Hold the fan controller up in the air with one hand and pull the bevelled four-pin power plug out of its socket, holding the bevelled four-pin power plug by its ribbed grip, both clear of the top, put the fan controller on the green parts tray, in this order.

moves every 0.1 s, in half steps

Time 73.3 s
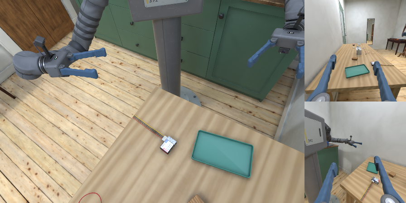C558 R444605360600507501503475403124e385646429 L582617346441507419421519559124e641614480

R500500500500500500460 L500500500500500500460
R506508490498498506460 L494502498496504496460
R517520477495494514460 L484502491492510490460
R532534457493488524500 L473504485487516483500
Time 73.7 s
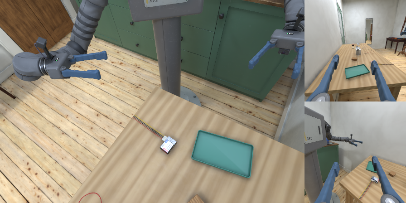C558 R446607358599511503506474404098e384644428 L580617346439507421424523561095e640615479

R544546442493482532460 L463506481481522475460
R551554432491480538481 L455508478477526471460
R551560426489480540500e496438398 L453510478475528469460
R551560426488480542500e508438396 L453510478475528469460
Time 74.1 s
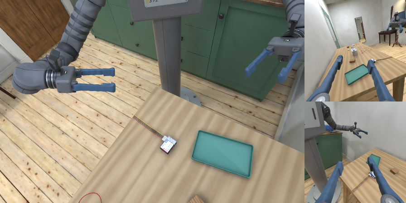C558 R454616346594532514524472407082e381634413 L572619342429507430439544566083e640620470

R553560424488480542500e520438395 L453508478475528469500
R553560424486480542500e528436397 L453508476475528469460
R553560424486480542500e538436399 L453508476475530469479
R551558424486480542500e548434402 L453510478475530469500
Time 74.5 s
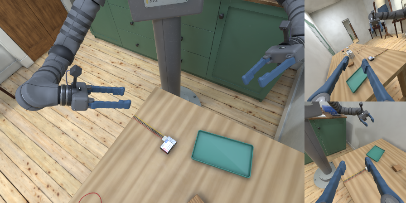C558 R463626334581554523542474413066e386624395 L564620338420511442460563567044e640623457

R551558422486482544500e560434402 L455510478475528469500
R551558422486480544500 L455510478475528469500
R553558422486480544500 L455510476475528469500
R553558422486480542500 L453510476475528469500
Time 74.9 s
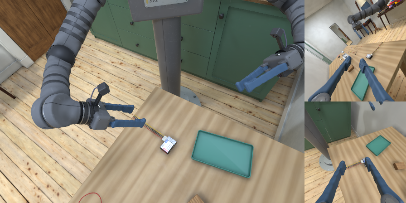C558 R472636320562573528559481421066e397612378 L556622334413519454484578561028e639625444

R553556422486480542500 L453510476475528469500
R551556422486480542500 L455510478475528469500
R553556422486478542500 L455512476475528469500
R553562426486480542500 L455512476475528469500
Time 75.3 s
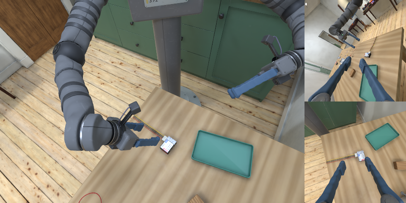C558 R480646307539587530571491431066e416599364 L548624330411528465508587549028e636626431

R553568432487480540500 L455510476475528469500
R544572454487484532500 L459510478477526471500
R533572481 L465508483479522475500
R520558499 L476506487485514481500
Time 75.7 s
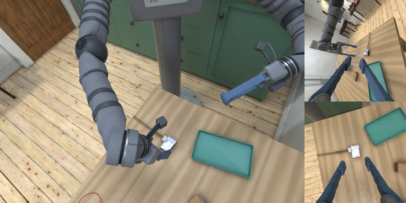C558 R487658300522594528578500437066e440593359 L541626327411538474529590534028e631625418

L486502493492508490500
R506512502
hold
hold
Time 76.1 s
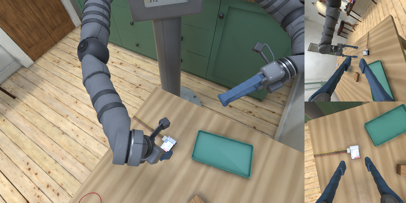C558 R488661301522594527578500437066e441595360 L540626326412541475532589531028e630625415

hold
R506524506500502500500
R512548512
R515570519
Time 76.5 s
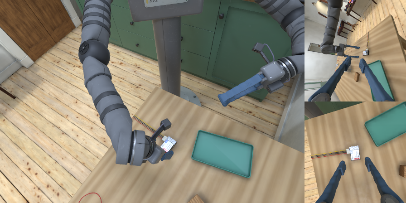C558 R489665302522594526577500437066e440597360 L540626326412541475532589531028e630625415

R517574519500502500500
R513564517
R512548512
R506528506
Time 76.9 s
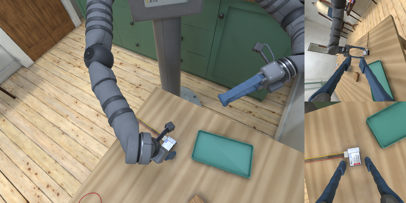C558 R491676305522594526577500436066e441603362 L540626326412541475532589531028e630625415

R504514504
hold
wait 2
R500500500500500500460
R500500500500500500460
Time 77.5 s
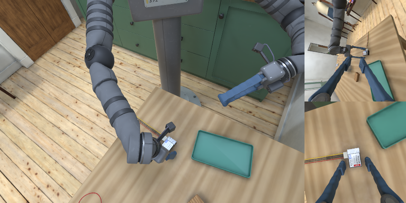C558 R492677305522594526577500436066e442605362 L540626326412541475532589531028e630625415

R500500500500500500460
hold
R500500500500500500460
R500500500500500500490
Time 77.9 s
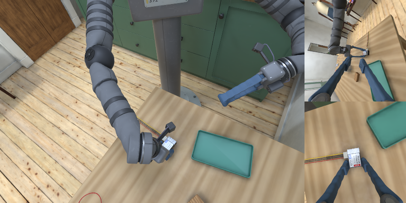C558 R492677305522594526577500436040e442605362 L540626326412541475532589531028e630625415

R500500500500500500490
R500500500500500500490
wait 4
R500478500 L490502500498502498500
R500456500500502498500 L480502497496504496500
R500438502504512490500 L468502495494508494500
R498438506509524482500 L460504493492508492500
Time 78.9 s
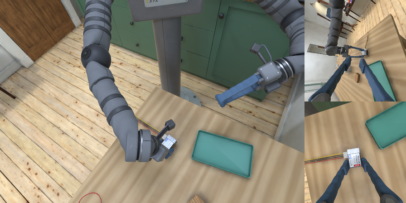C558 R492671305524594526576499434040e438603362 L538626326412542476535589529028e628625413

R500444506513532476500 L456506490492510490500e471508463
R500452508513536474500 L454504490490510490500
R500456506513538474500 L454504490490510488500
R498458506513538474500 L454504492490510488500
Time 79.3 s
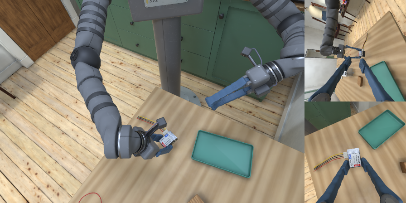C558 R492662306541587526560495420040e427606364 L530627324414546479541588522028e623626407

R498458506513538472500 L456506492490510488500
R498458506513536472500 L456506490490510490500
R500458506513536472500e453552536 L456504490490510490500
R500458506513536472500 L454504492492510490500
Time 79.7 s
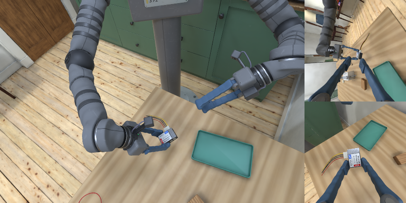C558 R491655307559578520540493409040e418613369 L522628323416550482548586514028e619626400

R498458504513538472500 L454504490492510490500
R498456504513538474500 L454506492492510490500
R498456504511538474500 L454504490490510490500
R498458506511536474500 L456504492490510490500
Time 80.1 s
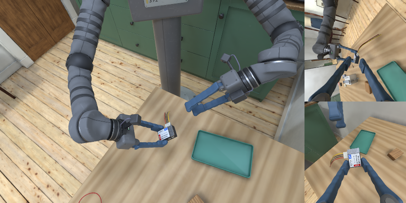C558 R491648308574566511518496402040e411622376 L514629321418555484554584507028e613625394

R496464504511532476500 L462504493490510490500
R496470502509526480500 L468504493492508492500
R498480500507516486500 L480502495
hold
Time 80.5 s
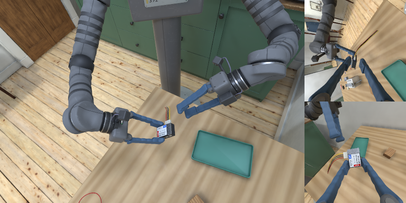C558 R491642308582557501501500400040e409629383 L509629320420558486558581500028e609624390

R500498500
hold
hold
hold
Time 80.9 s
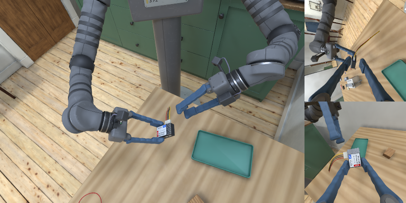C558 R491642308583556500500500400040e409630383 L508629320420558486559581500028e608624390

hold
hold
hold
hold
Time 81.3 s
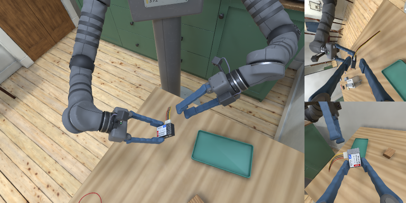C558 R491642308583556500500500400040e409630383 L508629320420558486559581500028e608624390

hold
hold
hold
hold
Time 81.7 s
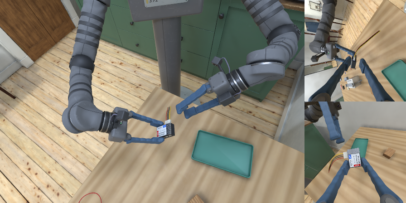C558 R491642308583556500500500400040e409630383 L508629320420558486559581500028e608624390

hold
L486508497e484510495
L472518495
L458526492
L454532492
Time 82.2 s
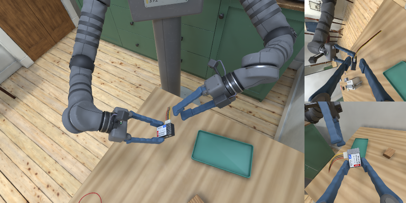C558 R491642308583556500500500400040e409630383 L505632319420558486559581500028e605626389

L456530492
L462528493
L470522495
L476516497500500498500
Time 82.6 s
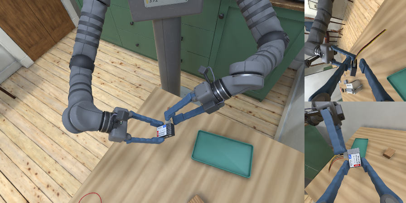C558 R491642308583556501500500400040e409630383 L498637318420558486559581500028e600629387

L486510497
L494504498
hold
hold
L500500500500500500472
